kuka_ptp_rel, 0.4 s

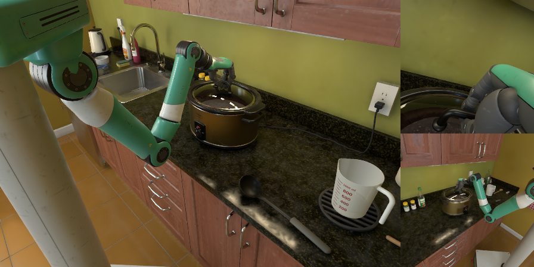R joints 35 25 124 -10 -97 24, 581 -369 249, 31 -9 -95, 46 -86 23, 0, tips 20 50 151, 31 65 154, 6 61 152. Camera -511 -383 718, 83 10 -55, 8 -100 -6

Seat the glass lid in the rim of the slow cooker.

GRIP(4.5)
SET_thumb({thumb_x 0.7, thumb_y -7.3, thumb_z 1.0})
SET_index({index_x -0.9, index_y 7.6, index_z 0.3})
SET_middle({middle_x -0.2, middle_y 9.7, middle_z 0.6})
